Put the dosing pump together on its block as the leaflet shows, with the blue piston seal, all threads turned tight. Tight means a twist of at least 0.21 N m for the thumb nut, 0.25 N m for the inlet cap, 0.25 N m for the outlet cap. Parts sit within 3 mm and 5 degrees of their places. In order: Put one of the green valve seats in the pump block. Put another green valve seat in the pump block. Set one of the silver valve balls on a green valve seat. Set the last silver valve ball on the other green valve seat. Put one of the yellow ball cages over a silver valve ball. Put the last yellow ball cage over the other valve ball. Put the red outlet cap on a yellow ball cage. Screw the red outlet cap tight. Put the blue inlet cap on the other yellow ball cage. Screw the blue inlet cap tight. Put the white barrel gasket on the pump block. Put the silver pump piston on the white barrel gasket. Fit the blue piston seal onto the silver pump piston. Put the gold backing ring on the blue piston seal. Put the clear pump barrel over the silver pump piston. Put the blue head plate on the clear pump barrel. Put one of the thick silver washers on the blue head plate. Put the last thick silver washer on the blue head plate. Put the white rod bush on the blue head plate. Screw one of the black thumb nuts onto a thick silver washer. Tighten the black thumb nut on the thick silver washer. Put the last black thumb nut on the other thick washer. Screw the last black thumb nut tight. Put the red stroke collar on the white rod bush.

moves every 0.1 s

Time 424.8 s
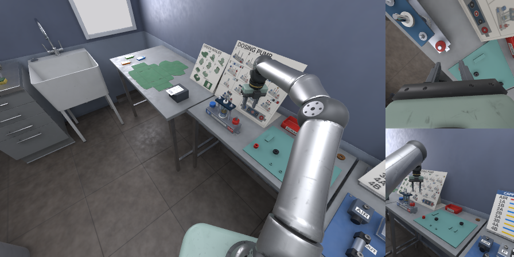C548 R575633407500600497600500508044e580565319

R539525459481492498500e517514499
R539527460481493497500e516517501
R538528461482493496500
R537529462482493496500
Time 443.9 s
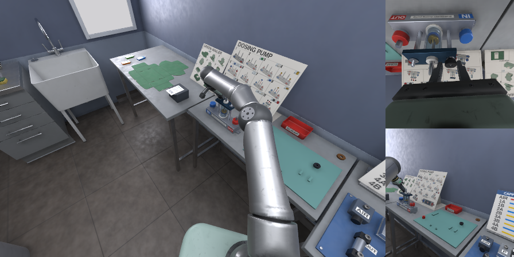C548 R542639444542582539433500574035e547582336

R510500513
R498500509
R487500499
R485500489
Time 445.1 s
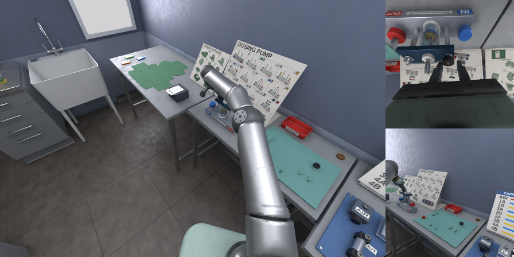C548 R542639446543582538433500574034e542587338

R491500488
R501500491
R512500500
R515500510
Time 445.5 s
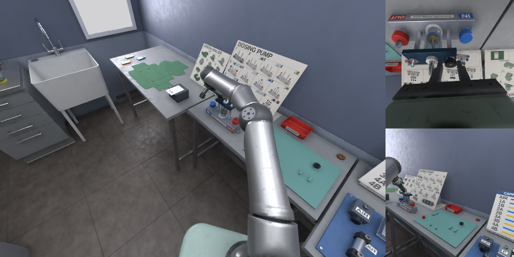C548 R542639444542582539432499574035e547583336

R509500513
R498500509
R487500499
R486500490
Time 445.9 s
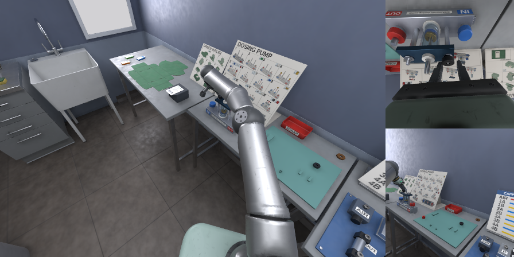C548 R543639447543582538433500574035e543587338

R492500492
R502500498
R506500501500500500503
hold
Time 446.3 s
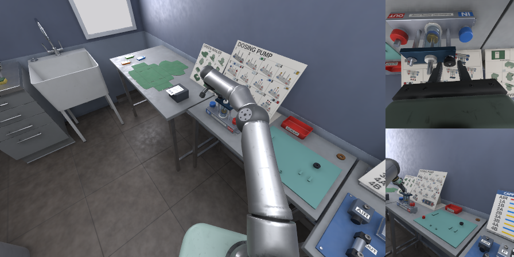C548 R542639445543582539433500574037e545584337

hold
hold
hold
R499500501500489500500
R499501501500478500500
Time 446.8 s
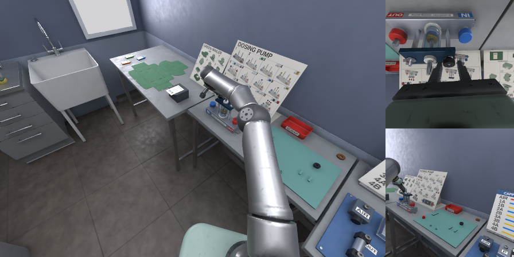C548 R542639445540582541428500569037e548582336

R501499500500475500500
R499500501500474501500e534488490
R498500501500474501500
R500499500500477500463
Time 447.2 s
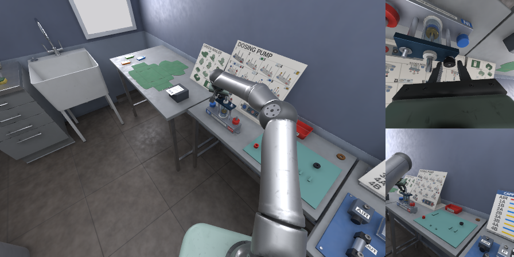C548 R541639446521582554407500536037e562576331

R499499500500486500500
R500500500500495500500
hold
R500500500500502500500
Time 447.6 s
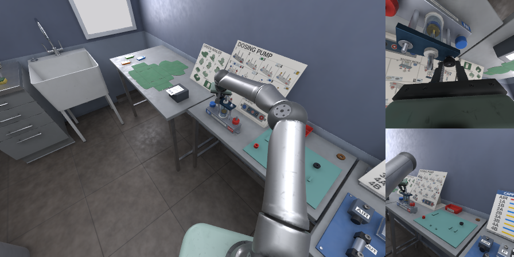C548 R541639446514582556403500524028e566576330

R500500500500510500500
R501500500500518500500e482504507
R501500499500522500500
R501500499500523500500
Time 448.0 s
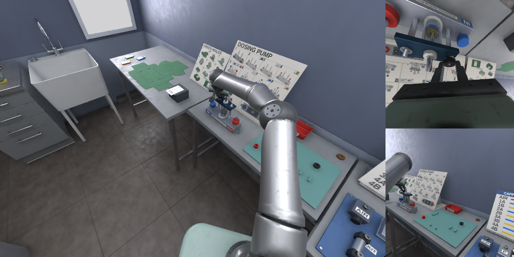C548 R541639446524582552409500542028e559577332

R501500499500523500500
R501500499500521500500
R500500499500513500500
hold
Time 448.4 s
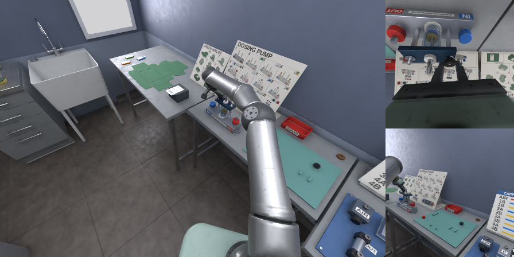C548 R542639445539582542427500568028e549582336

hold
R500500500500500500510
R500500500500500500508
hold
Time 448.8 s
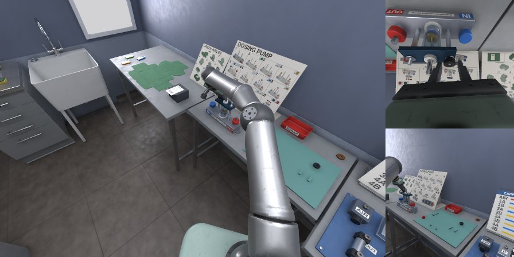C548 R542639445540582541428500569036e548582336

hold
hold
hold
R500500500500491500500
R499500501500481500500
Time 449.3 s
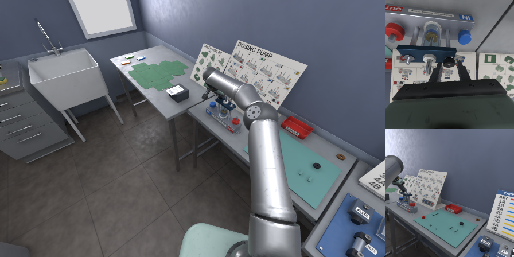C548 R542639445538582544424500565036e551581335

R501499500500478500500
R499500500500477501500e531492492
R498500501500477501500
R500500501500479500464
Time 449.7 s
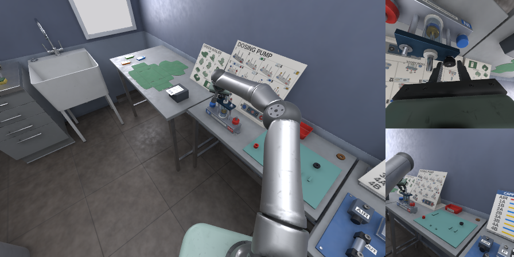C548 R541639446518582555405500531036e563576331

R499500500500487500500
hold
hold
R500500500500503500500
